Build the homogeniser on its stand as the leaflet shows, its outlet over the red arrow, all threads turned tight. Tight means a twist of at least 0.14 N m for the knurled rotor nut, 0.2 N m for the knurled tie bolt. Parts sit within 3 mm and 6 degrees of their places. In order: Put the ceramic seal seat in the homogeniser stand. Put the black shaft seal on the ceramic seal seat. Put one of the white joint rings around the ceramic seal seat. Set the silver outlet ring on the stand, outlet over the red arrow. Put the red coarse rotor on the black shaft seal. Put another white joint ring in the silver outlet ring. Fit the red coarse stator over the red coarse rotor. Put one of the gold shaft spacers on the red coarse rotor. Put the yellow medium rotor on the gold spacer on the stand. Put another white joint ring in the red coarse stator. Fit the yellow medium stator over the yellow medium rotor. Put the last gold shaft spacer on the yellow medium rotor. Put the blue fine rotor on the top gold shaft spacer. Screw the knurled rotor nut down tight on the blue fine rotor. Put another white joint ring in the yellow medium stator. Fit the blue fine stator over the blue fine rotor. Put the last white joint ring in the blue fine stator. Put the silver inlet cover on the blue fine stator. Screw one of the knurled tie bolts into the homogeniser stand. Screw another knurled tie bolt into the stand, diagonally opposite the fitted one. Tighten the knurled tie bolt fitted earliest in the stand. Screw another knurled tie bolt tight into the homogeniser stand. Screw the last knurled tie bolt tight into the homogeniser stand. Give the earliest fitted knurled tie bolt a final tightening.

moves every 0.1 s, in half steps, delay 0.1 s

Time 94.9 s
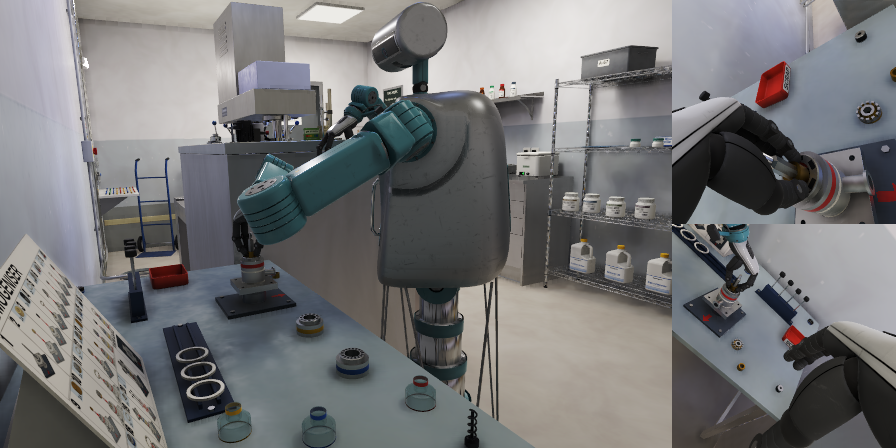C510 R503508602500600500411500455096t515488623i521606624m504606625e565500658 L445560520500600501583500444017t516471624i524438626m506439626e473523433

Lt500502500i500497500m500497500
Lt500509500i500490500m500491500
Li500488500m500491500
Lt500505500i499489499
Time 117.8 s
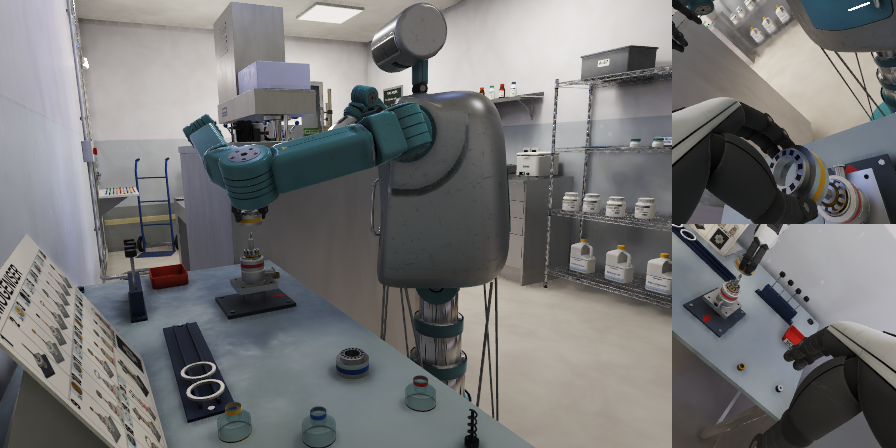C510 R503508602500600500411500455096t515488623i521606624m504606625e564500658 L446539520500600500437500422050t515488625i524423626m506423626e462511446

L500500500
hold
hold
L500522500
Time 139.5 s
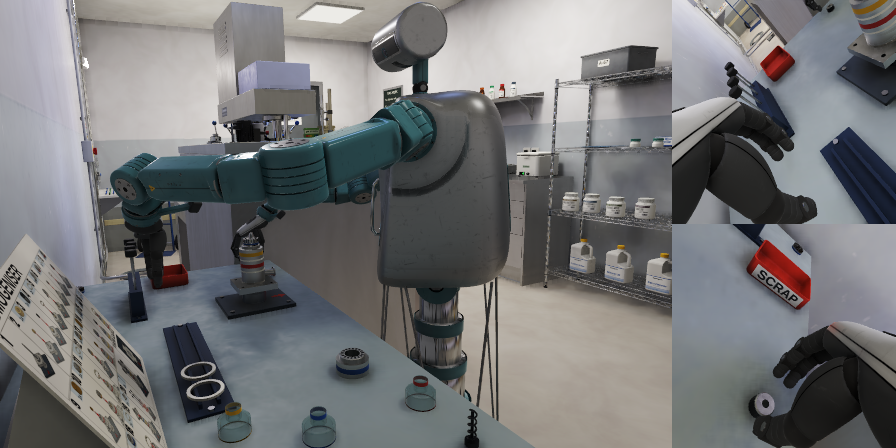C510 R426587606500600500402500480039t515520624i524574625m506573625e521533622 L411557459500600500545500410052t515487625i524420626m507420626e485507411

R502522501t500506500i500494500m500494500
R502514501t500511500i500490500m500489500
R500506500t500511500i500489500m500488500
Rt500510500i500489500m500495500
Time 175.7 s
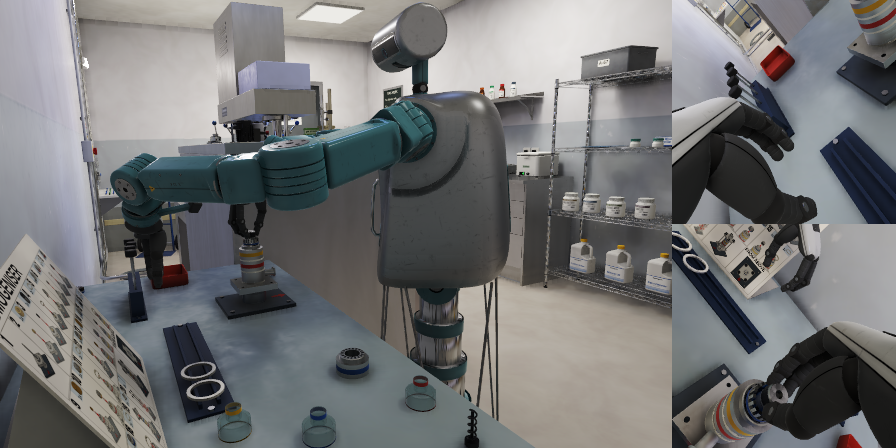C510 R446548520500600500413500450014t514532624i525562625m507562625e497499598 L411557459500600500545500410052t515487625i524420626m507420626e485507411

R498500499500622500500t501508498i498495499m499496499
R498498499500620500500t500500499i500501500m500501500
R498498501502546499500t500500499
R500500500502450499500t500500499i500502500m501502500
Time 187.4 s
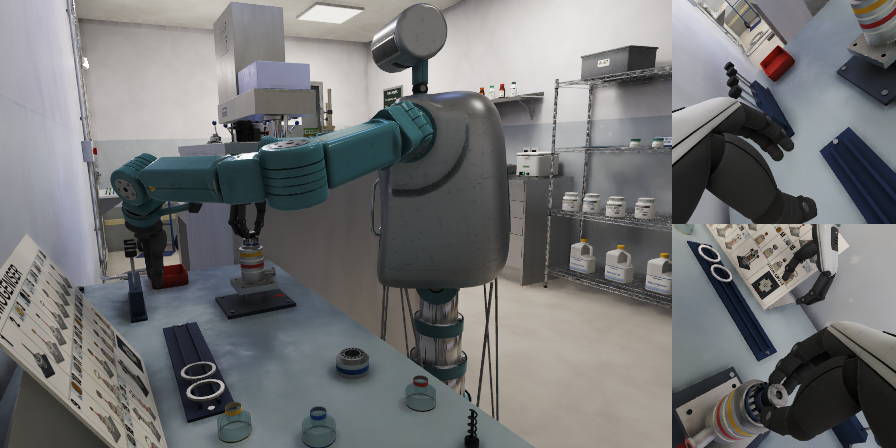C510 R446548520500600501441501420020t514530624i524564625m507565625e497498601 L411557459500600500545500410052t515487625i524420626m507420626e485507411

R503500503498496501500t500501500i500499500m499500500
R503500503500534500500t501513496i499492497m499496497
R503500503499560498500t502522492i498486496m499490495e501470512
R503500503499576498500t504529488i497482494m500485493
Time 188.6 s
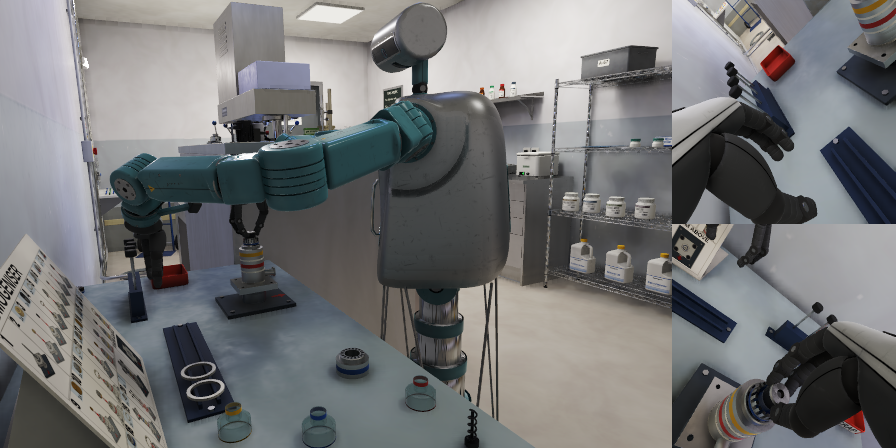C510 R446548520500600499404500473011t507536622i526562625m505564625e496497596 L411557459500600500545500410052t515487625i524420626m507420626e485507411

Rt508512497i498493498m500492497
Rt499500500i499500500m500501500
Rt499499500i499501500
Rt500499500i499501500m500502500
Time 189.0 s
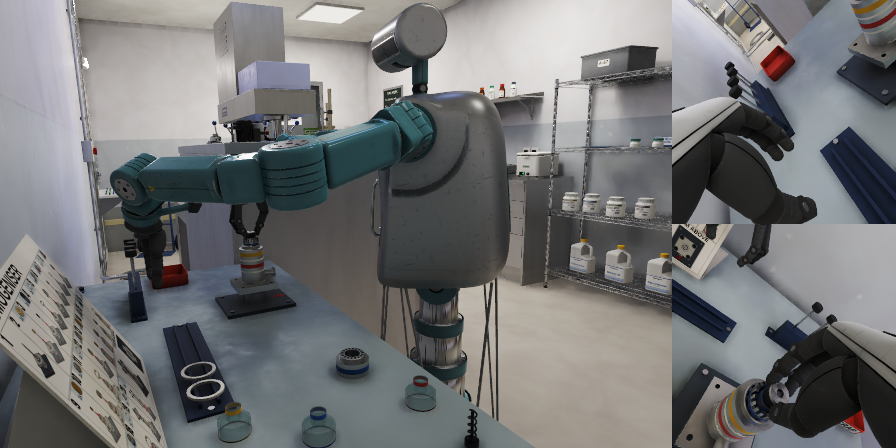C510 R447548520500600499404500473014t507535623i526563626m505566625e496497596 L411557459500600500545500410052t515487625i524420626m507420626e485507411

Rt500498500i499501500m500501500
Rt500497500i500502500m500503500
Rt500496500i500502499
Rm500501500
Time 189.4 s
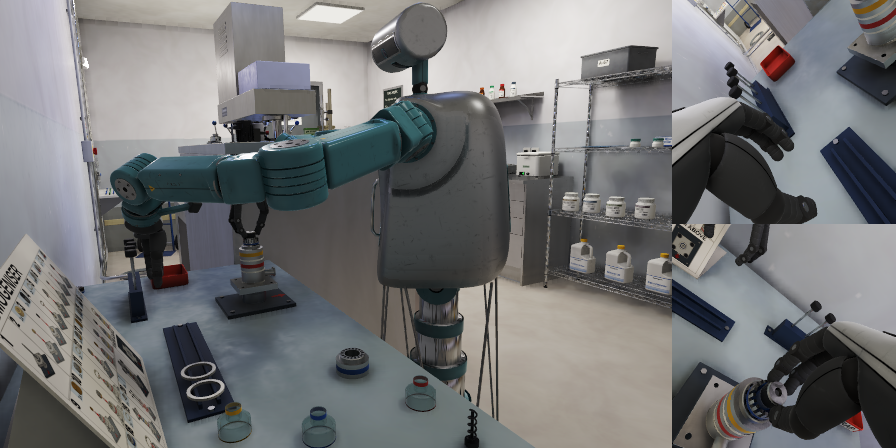C510 R446548521500600500404500474020t507533623i526567626m505568625e496497596 L411557459500600500545500410052t515487625i524420626m507420626e485507411

Rm500498500
hold
R499500498500476500500t504496501i499501500m501500500
R497500497500438500500t506495501i498500500
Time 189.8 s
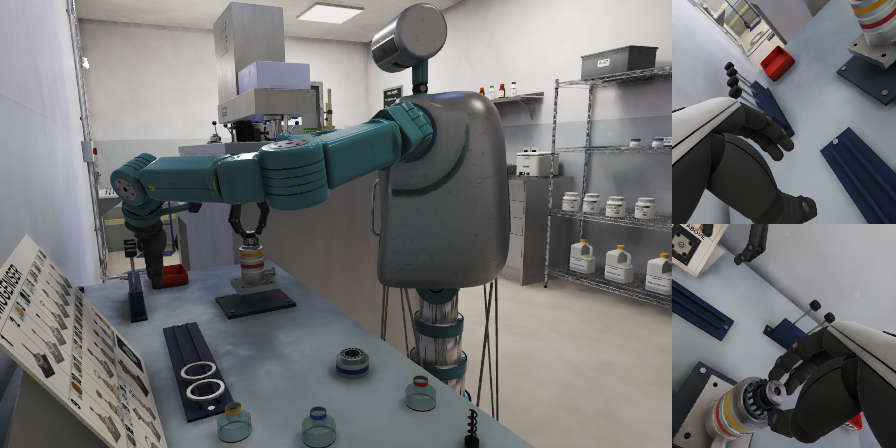C510 R446548521500600500404500472022t507531623i526568625m505567625e496497596 L411557459500600500545500410052t515487625i524420626m507420626e485507411

R495500497500412500500t507501501i498497500m501497500e506492529
R494500500500408500500t505504501i499496500m501495500
R496498499498412501500t503504501i499496501
R499500498498426501500t501504500i500496500m500495500
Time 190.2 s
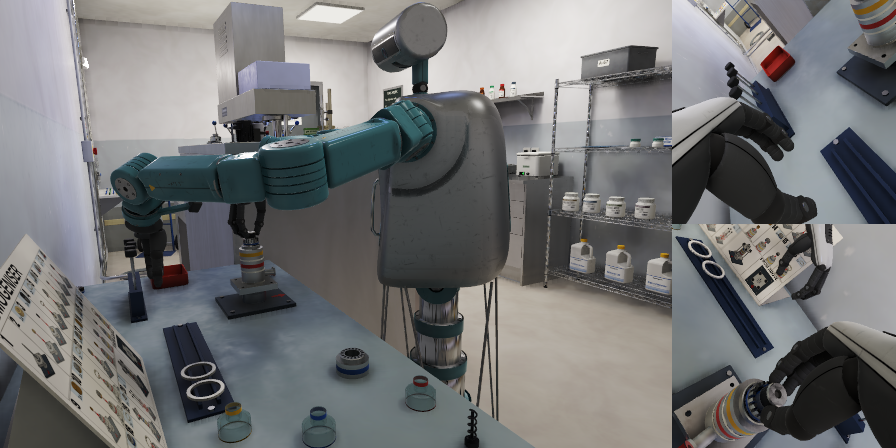C510 R446548520500600501436501423020t514530624i524565625m506564625e497496601 L411557459500600500545500410052t515487625i524420626m507420626e485507411

R500498500498458501500t500502499i500499499m500499499e501508496
R503500503500498500500t501514495i499494497m500494497
R504500505500538500500t502522492i498491497m499490495
R503498503500562500500i498490497
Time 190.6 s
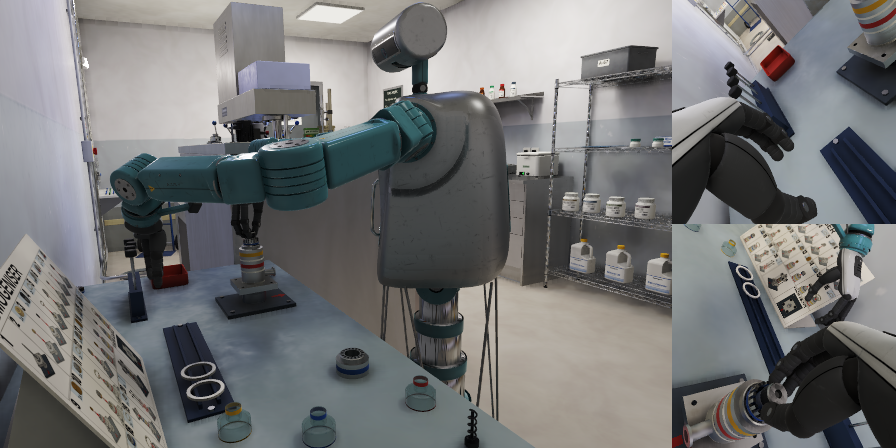C510 R446548520500600500452500412016t515533624i524565625m506564625e497498600 L411557459500600500545500410052t515487625i524420626m507420626e485507411

R503498503500576500500t503522492i498488497m499487495
R502498501500582500500t505523491i497485496m500486494
R502498499501584502500t508525490i497485495m500485493
R501498502501576502500m500484493e492512463
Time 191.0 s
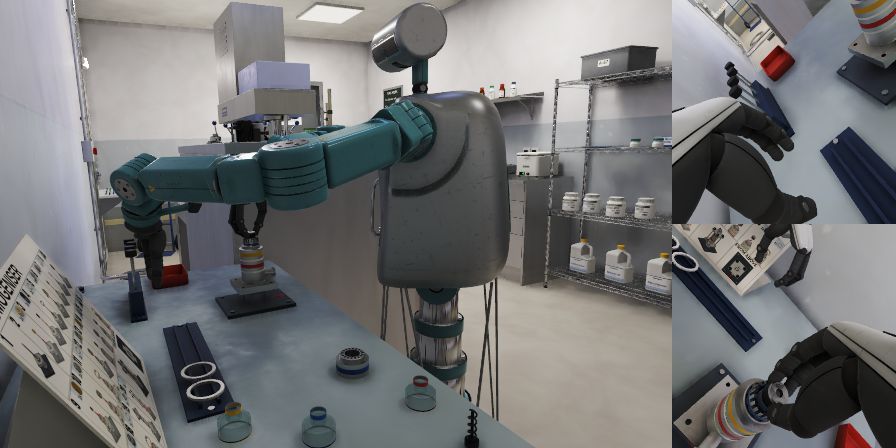C510 R446548520501600499414500449014t509535623i524564625m506564625e497493601 L411557459500600500545500410052t515487625i524420626m507420626e485507411

R501498502501546502500t511524490
hold
hold
Rt512524490i497485495
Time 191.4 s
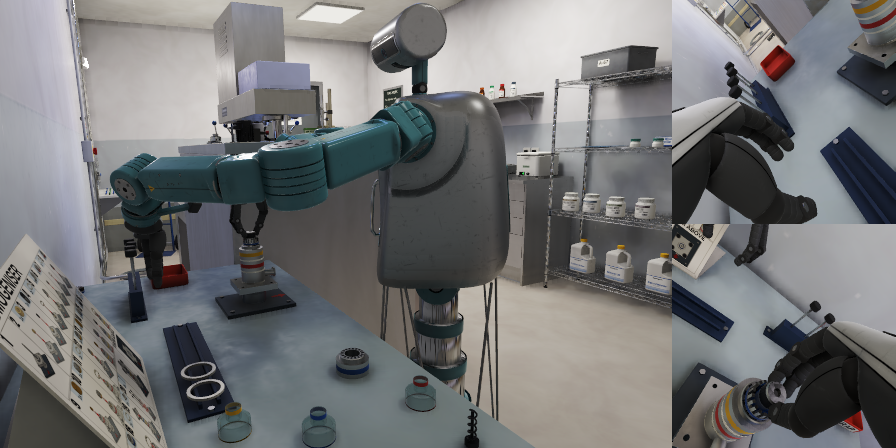C510 R446548521500600499404499473012t509536623i525564625m507562625e496495596 L410557459500600500545500410052t515487625i524420626m507420626e485507411

Rt511522491i497486495m499488494
Rt505510497i499494498m499494498 L501500502501492502500t500506500i500494500m500494500
R499498498t499500500i500501500m500501500 L501500502501480502500t500511500i500489500m500488500
R499498496502502499500t500499500i500501500 L501504502500466500500
R496496495t501498500i500502500m501502500 L501508502499454498500
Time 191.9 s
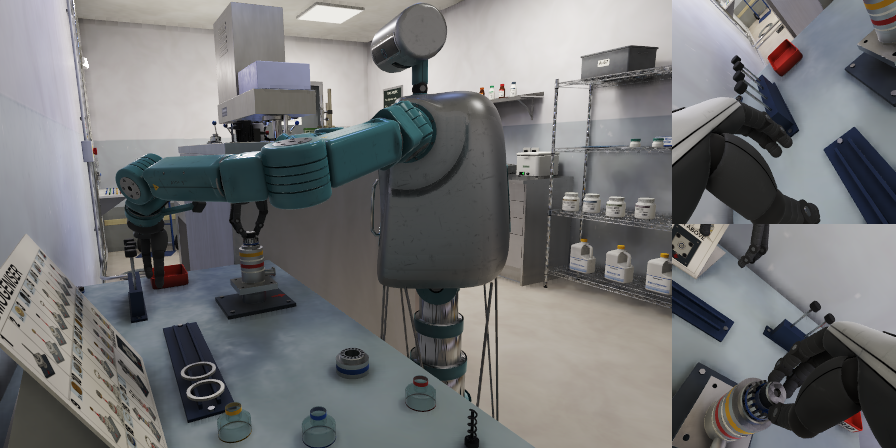C510 R446548520500600500404500474015t508534623i525566625m506563625e496495596 L410557459500600500556500417070t515495625i524410626m507410626e487506409

R497482497t501498500i500502500m500502500 L499510502500442500500
R498460499t501497500i500504500m500504500 L499510504501434502500
R506448515500498500500t504489500i499509500m500509500 L501510504500430500500
R515450537500496500500t505489501i499507500 L501512504502430499500
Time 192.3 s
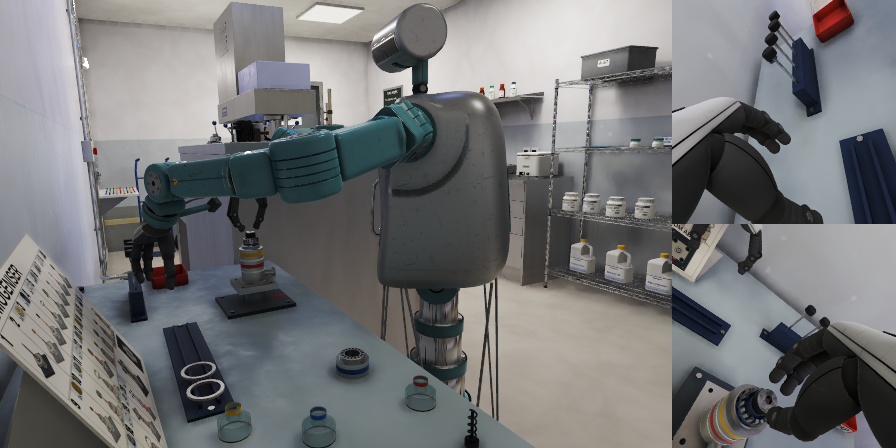C510 R446541521500600500404500474025t510529623i525570625m507568625e496491596 L411560460500600499587499450074t515498625i524409626m507408626e490504407

R527458565500494500500i499503500 L500512506500430500500t500501500
R538464589500494500500t503497501 L498510507501428502500e484512515
R544472604499492498500 L497510505501428502500
R546480610499490498500t501499500 L497510505501428502500
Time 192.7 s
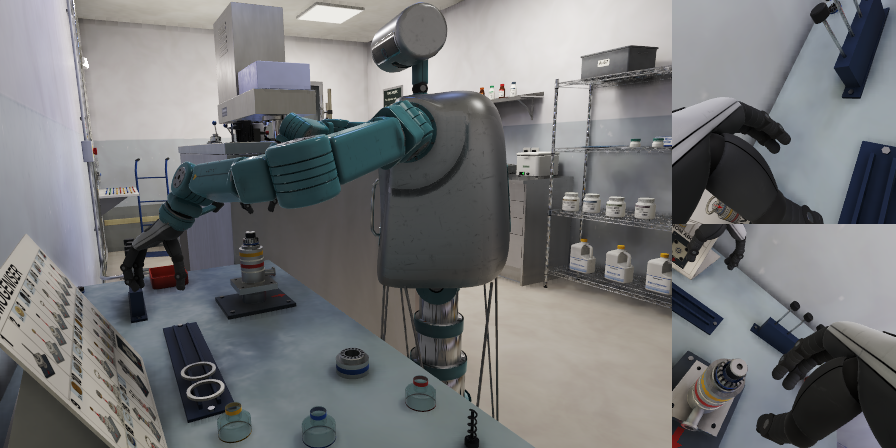C510 R453534538499600500405499469037t514521624i524573625m507573625e502488615 L410562461500600500600500499075t515499625i524409626m507408626e487507409

R546488612499490498500 L499514504500428500500
R546490612502490499500e576496605 L499512504500430500500
R549494613501490498500e586494598 L499512504500436500500
R548496611499490498500 L499510504500444500500
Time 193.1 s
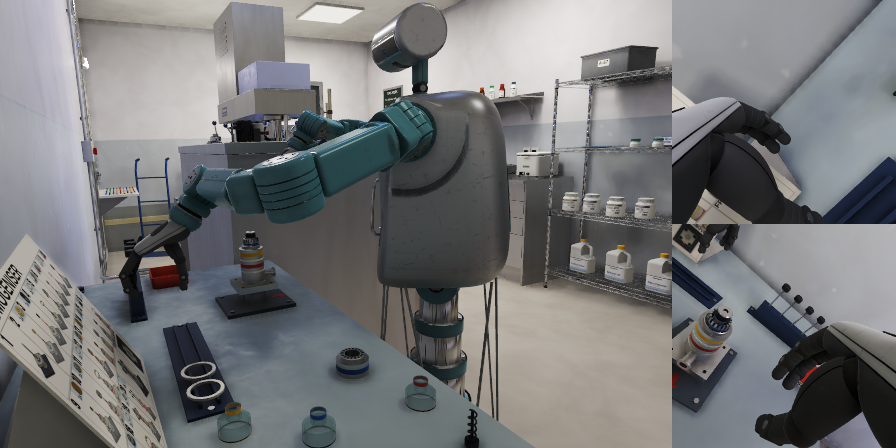C510 R462531558499600500407499463038t514520624i524573625m507573625e513488631 L410564462500600501591500541075t515499625i524409626m507408626e482512415

R547498607499490498500 L499508502498456499500
R544500602501492498500 L501506502498470499500
R536500583501494498500 L500504500500484500500
R525500559500494500500 L500502500500494500500
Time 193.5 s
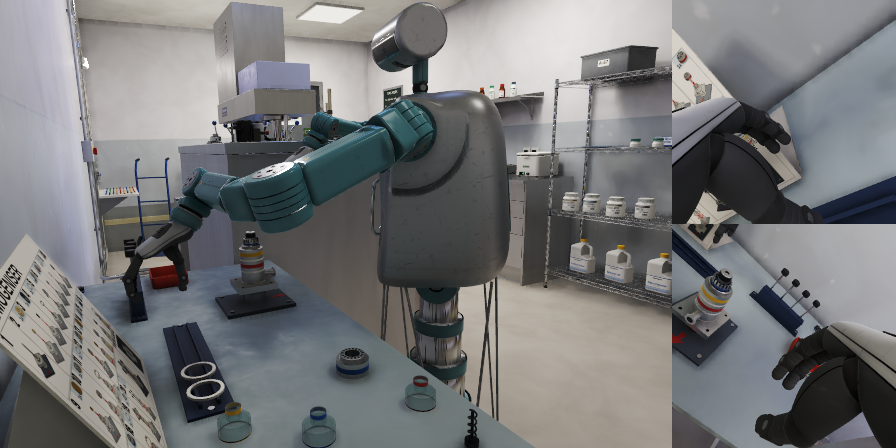C510 R472531581500600500410500457038t514520624i524573625m507573625e537489651 L410566462500600500575500566075t515499625i524409626m507408626e477517423

R513500532
R506500513
R501500502
hold
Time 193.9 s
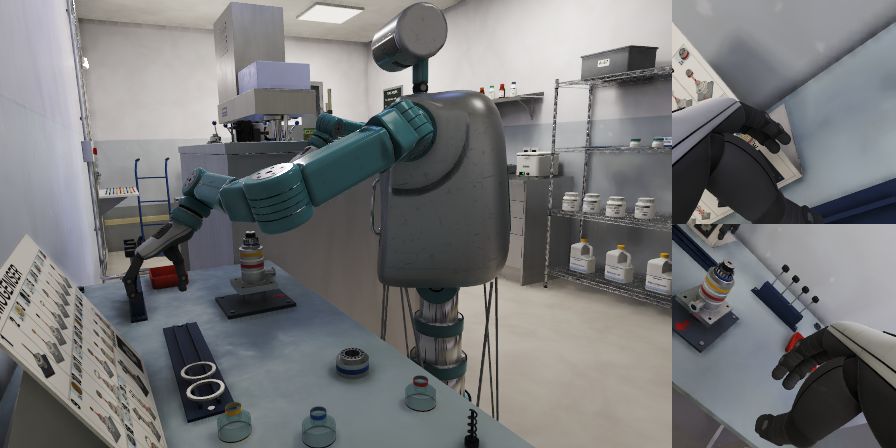C510 R474531586499600500411499455038t514520624i524573625m507573625e542490653 L410566462500600500575500566075t515499625i524409626m507408626e477517423

hold
B499501499
B495504497
B487510492
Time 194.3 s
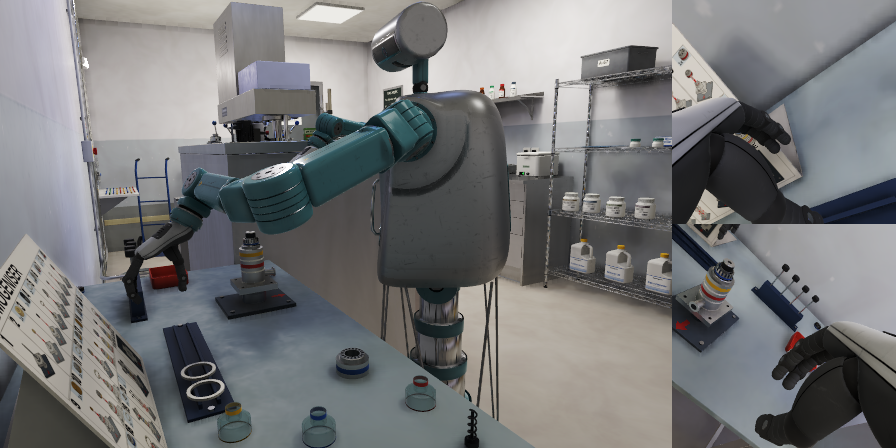C510 R474531585500600500410500456038t514520624i524573625m507573625e543490652 L410566462500600500575500566075t515499625i524409626m507408626e477517423

B478518487
B470525483
B463530479
B458534475
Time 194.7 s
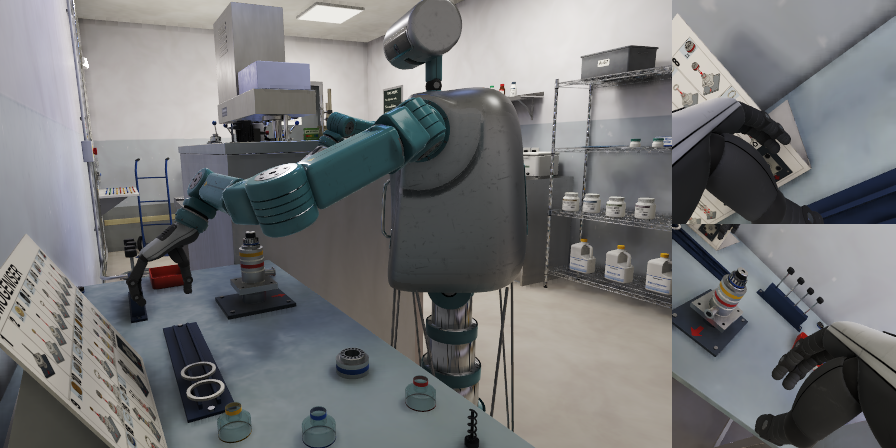C510 R484531578500600500409499459038t514520624i524573625m507573625e553490644 L415566457500600500578500563075t515499625i524409626m507408626e479517417

B454538472
B451540471
B449542470
B449542470
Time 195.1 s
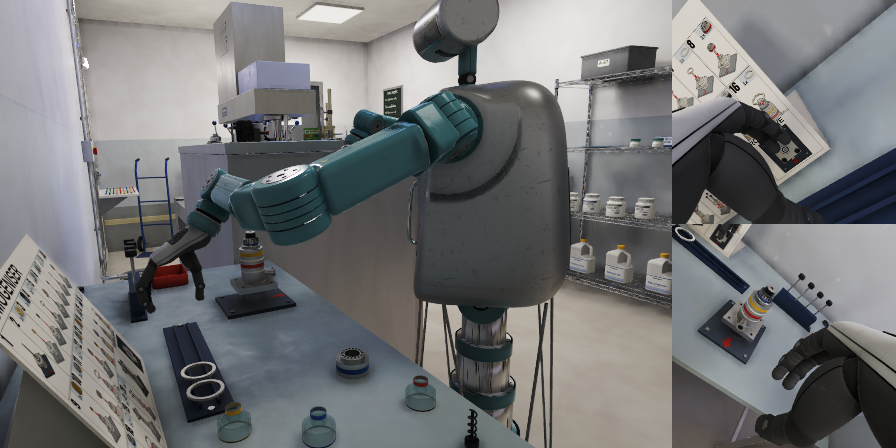C510 R503531561499600500405499467038t514520624i524573625m507573625e576490622 L424566447500600500583500556075t515499625i524409626m507408626e484517402

B451541471
B454538473
B458535475
B463531478
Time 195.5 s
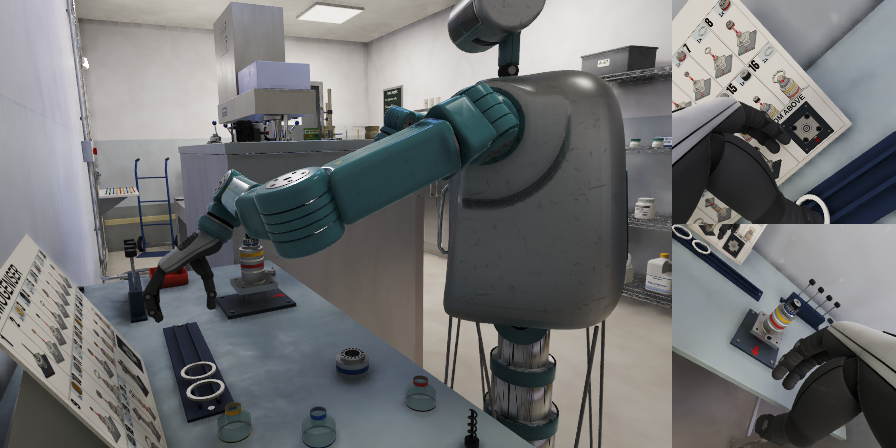C510 R523531540499600500403499477038t514520624i524573625m507573625e604490590 L433566435500600500588500548075t515499625i524409626m507408626e489517381

B469525481
B476519486
L499500502 B484513491
B492506495
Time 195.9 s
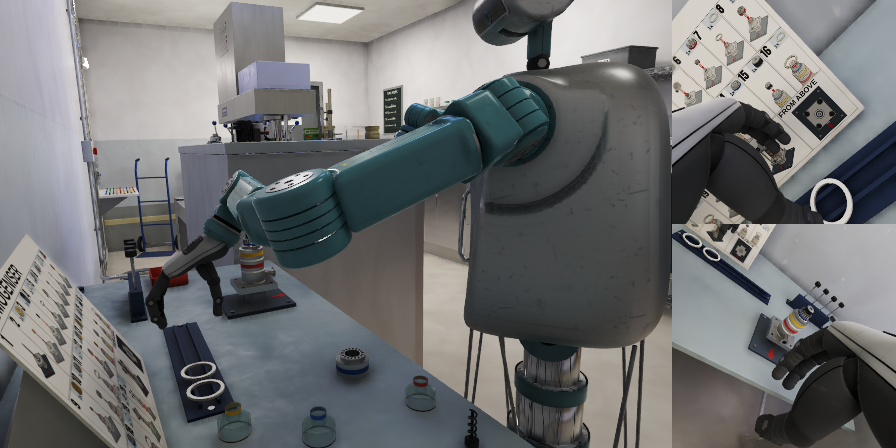C510 R531531530499600500402499481038t514520624i524573625m507573625e613490578 L436566429500600500590500544075t515499625i524409626m507408626e490517374

hold
R499502504
hold
hold
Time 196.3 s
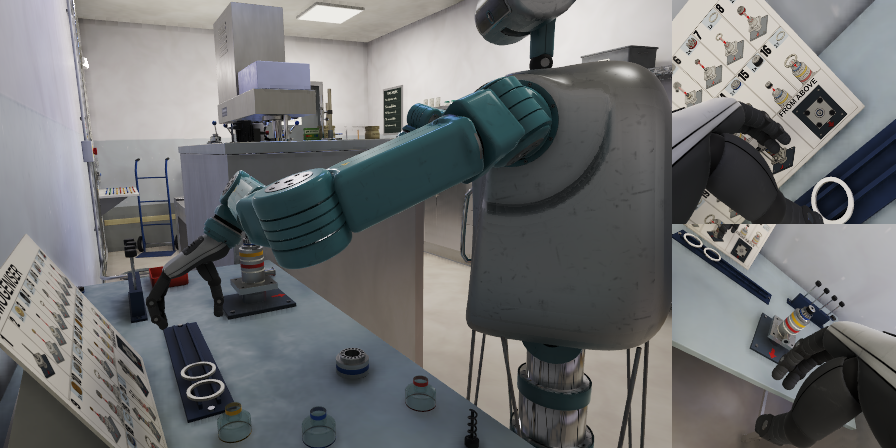C510 R531531530500600500402499481038t514520624i524573625m507573625e615490576 L436566429500600500590500543075t515499625i524409626m507408626e490517373

hold
hold
hold
L501522498
L503546495
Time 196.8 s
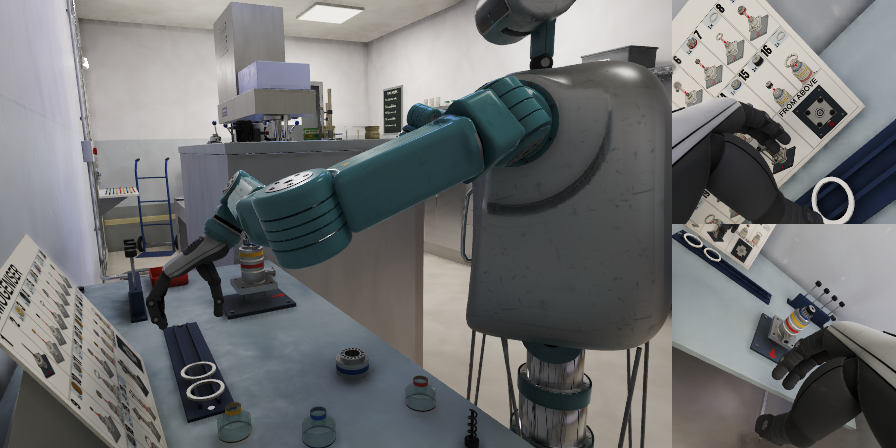C510 R532531530500600500402500481038t514520624i524573625m507573625e615490576 L436566429500600500590500543075t515499625i524409626m507408626e491517373

L504570493
L502578493
L502568493
L503548495500498500500
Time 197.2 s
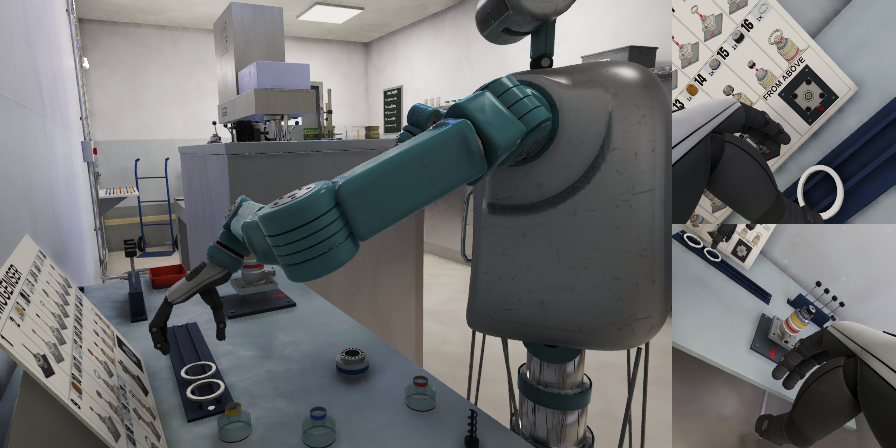C510 R532531530500600500402500481038t514520624i524573625m507573625e615490576 L437580427500600500590500543075t515499625i524409626m507408626e493523373

L501526498
hold
hold
hold
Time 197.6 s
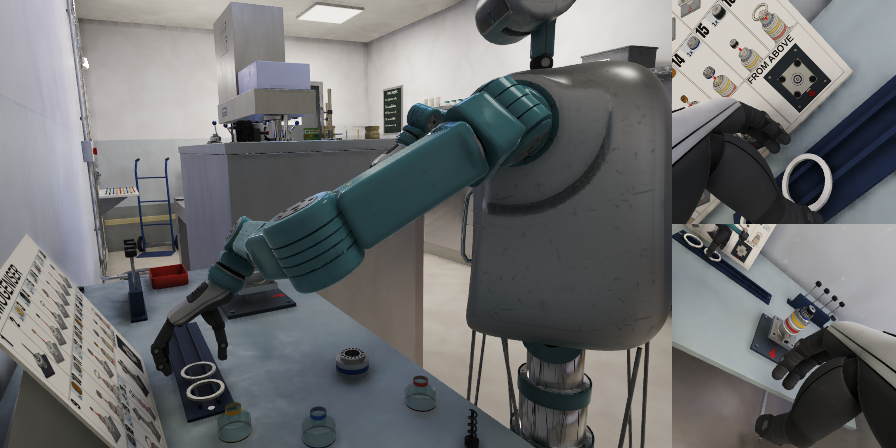C510 R532531530500600500402500481038t514520624i524573625m507573625e615490576 L437585427500600500590500544075t515499625i524409626m507408626e493524373

L502510501t500496500i500503500m500505500
L503520503501500502500
L503522503t500496500m500505500
L503518503t500494500i500505500m500506500
L502512501t500489500i500510500m500510500
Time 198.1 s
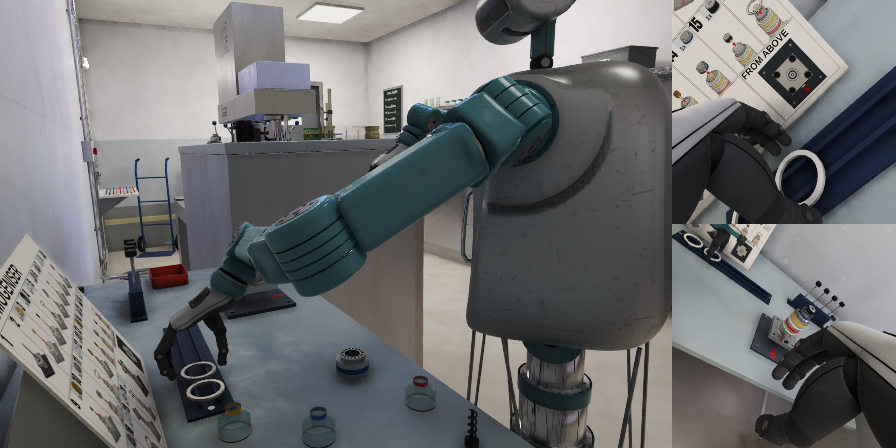C510 R532531530500600500402500481038t514520624i524573625m507573625e615490576 L438588427500600500590500544068t515495625i524411626m507413626e494525374

Lt500489500i500510500m500512500
Lt500490500i500511500m500506500
Lt500500499i500499499m500501499
Lt501495499i500499499m500502498
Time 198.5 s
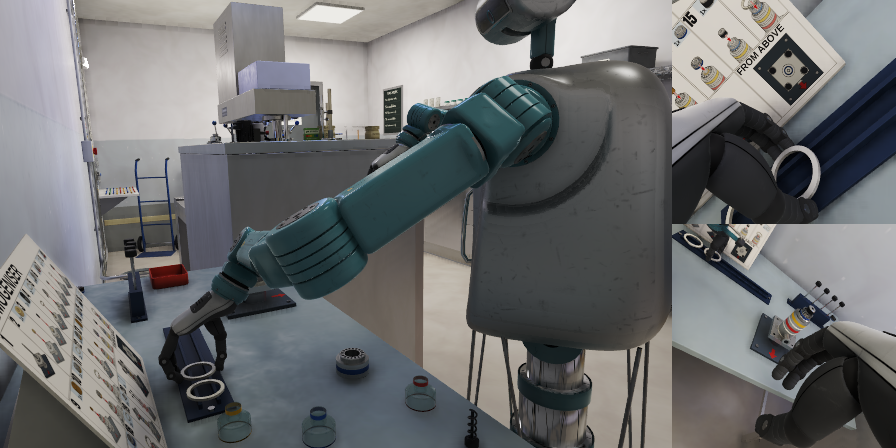C510 R532531530500600500402500481038t514520624i524573625m507573625e615490576 L438590427499600500590501544052t515488625i524421626m507421626e494526374

Lt501490499i499501499m500504498
Li499503500
L500496500t500489499i499506500m500507499
L501476504500502500500
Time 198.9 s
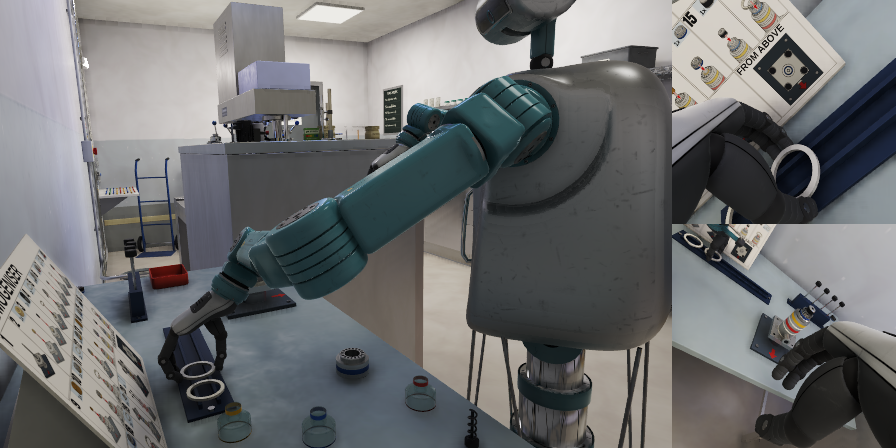C510 R532531530500600500402500481038t514520624i524573625m507573625e615490576 L438590427499600500590500544052t515487624i524420625m507420625e494526374

L501454512500506500500
L503436539500512500500e484476509
L504426565500520500500
L506424588500528500500
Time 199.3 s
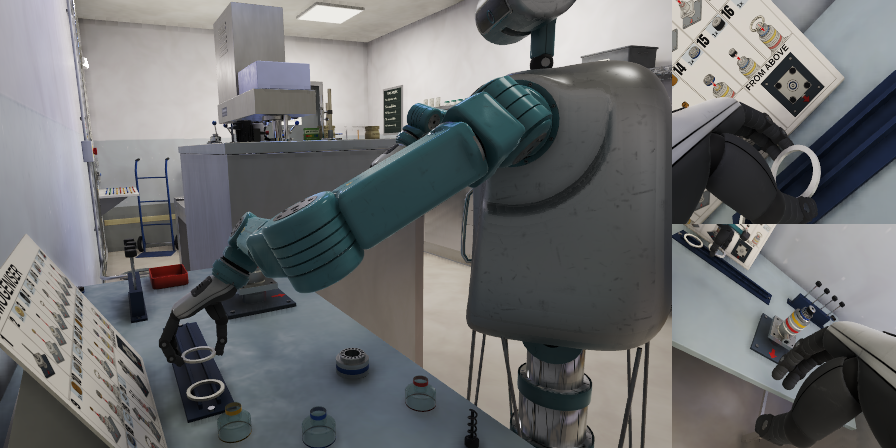C510 R532531530500600500402500481038t514520624i524573625m507573625e615490576 L438582431499600500592501540051t515487624i524421625m507421625e492523374

L508428600499532498500
L507432606499534498500
L508434608500536500500
L508438610500536500500
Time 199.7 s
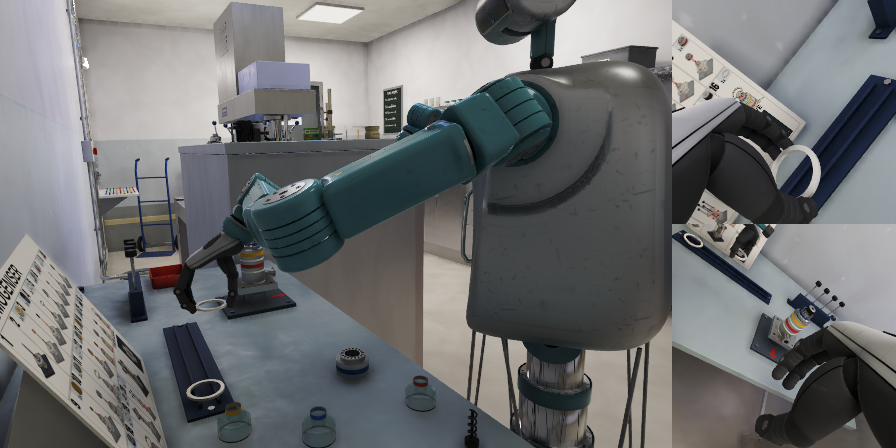C510 R532531530500600500402500481038t514520624i524573625m507573625e615490576 L440565453500600500599500516051t515487624i524421625m507421625e487520389

L508442610500536500500e482476576
L507444612500536500500e485472579
L508446614502536499500e492472581
L508448616502538499500e497472584
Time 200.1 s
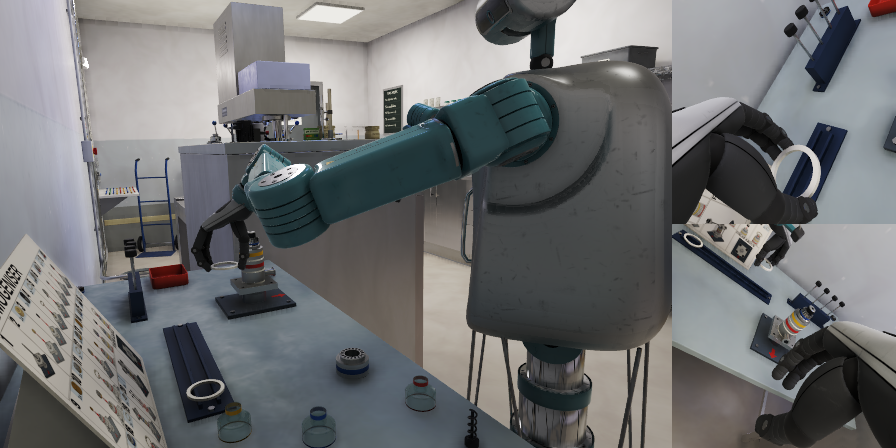C510 R532531530500600500402500481038t514520624i524573625m507573625e615490576 L442552477500600499599500490051t515487624i524421625m507421625e484515406

L508452616501538502500e502470587
L509458618501538502500e509468589
L509464618502538499500
L508478610502536499500
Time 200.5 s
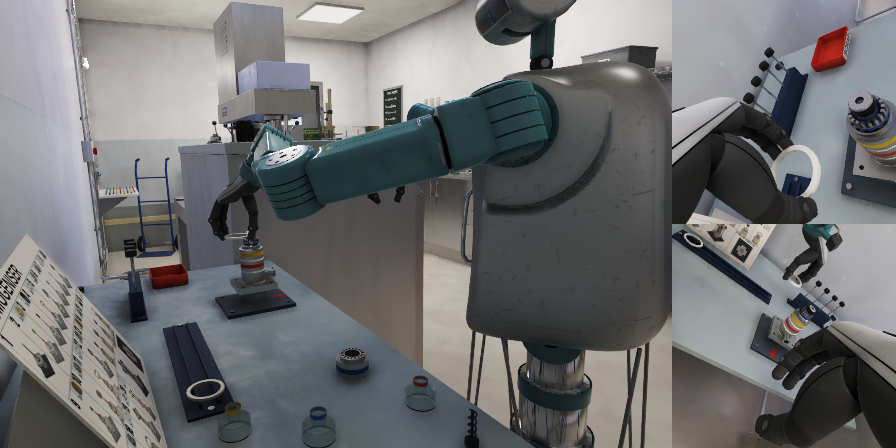C510 R532531530500600500402500481038t514520624i524573625m507573625e615490576 L444543501500600499593500463051t515487624i524421625m507421625e486508425

L507492596502532501500
L505510567501522502500
L503524539501512502500
L500520515
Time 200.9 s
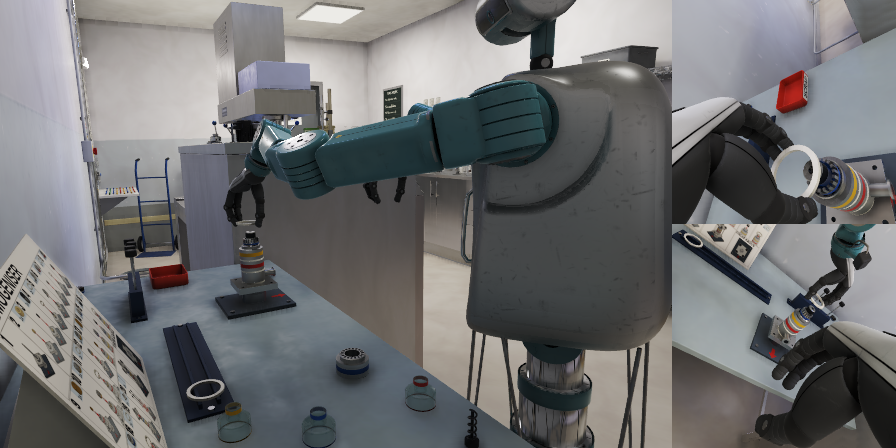C510 R532531530500600500402500481038t514520624i524573625m507573625e615490576 L445542519500600499584499445051t515487624i524421625m507421625e491505438

hold
L500502500502500499500
Lt499489499
hold
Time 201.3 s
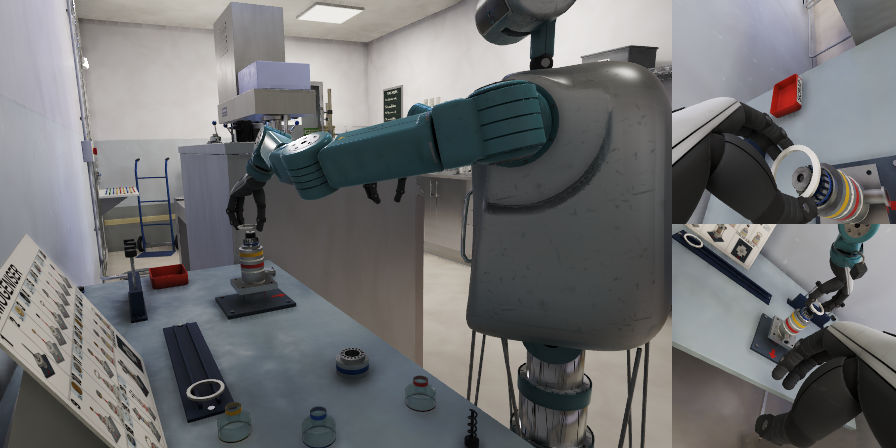C510 R532531530500600500402500481038t514520624i524573625m507573625e615490576 L445544520500600500583500444051t515487624i524421625m507421625e491505438

L499510498
L499530498502500499500
L499544498
L499548498501500498500
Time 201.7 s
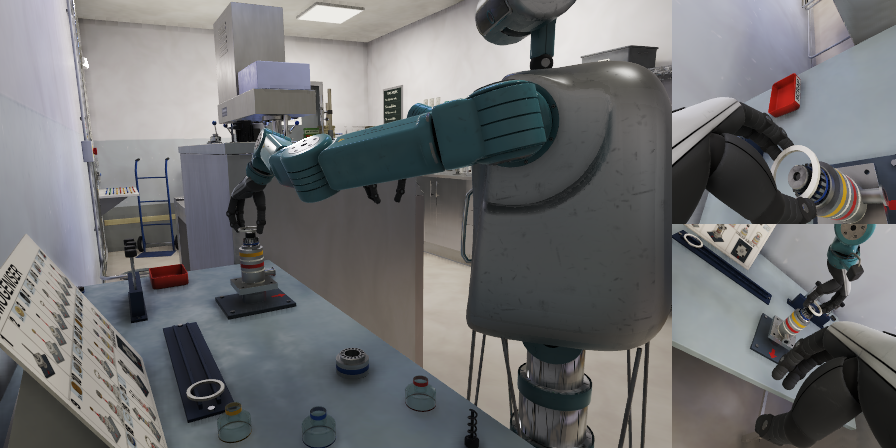C510 R532531530499600500402499481038t514520624i524573625m507573625e615490576 L445547520500600501583500444051t514487624i524421625m507421625e491507438

L499542498
L501532498
L502520499
L500510500
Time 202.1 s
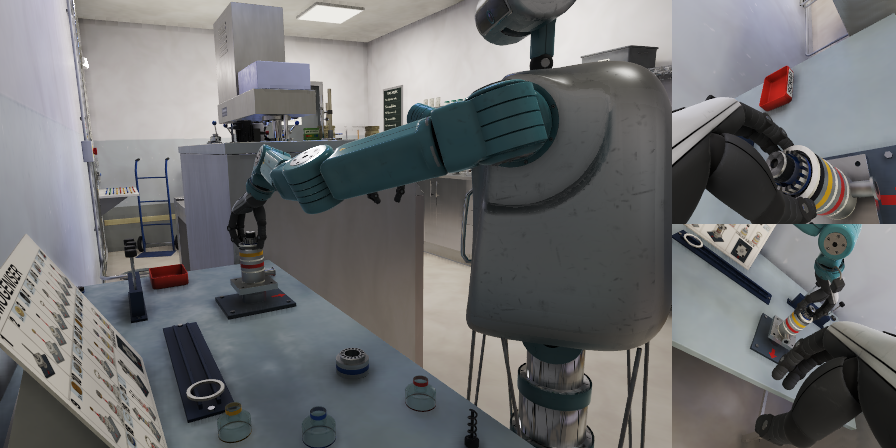C510 R532531530500600500402500481038t514520624i524573625m507573625e615490576 L445556519501600501583500444051t514487624i524421625m507421625e492512437

hold
hold
hold
Lt500495500i500502500m500503500
Lt501500500i500501500m500501500
